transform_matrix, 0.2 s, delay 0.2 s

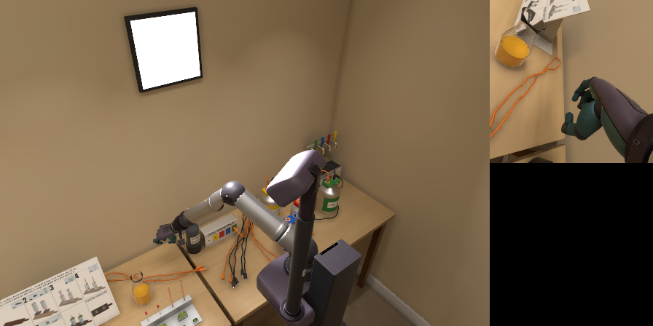R 649 357 955, 26 -5 -97, 46 89 8, 15, tips 17 26 106, 17 68 108, 7 44 74, -10 40 66, -22 39 60. Base. Camera -505 681 2266, 66 -47 -58, -58 -82 0
matrix: -0.852 0.456 0.255 0.649 0.461 0.886 -0.045 0.357 -0.247 0.079 -0.966 0.955; gripper: 0.015; thumb: 0.017 0.026 0.106; index: 0.017 0.068 0.108; middle: 0.007 0.044 0.074; ring: -0.010 0.040 0.066; little: -0.022 0.039 0.060
base: 0.000 0.000 0.000

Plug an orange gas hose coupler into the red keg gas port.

matrix: -0.913 0.318 0.254 0.555 0.326 0.945 -0.014 0.263 -0.245 0.069 -0.967 1.075; thumb: 0.017 0.026 0.107; ring: -0.010 0.040 0.065
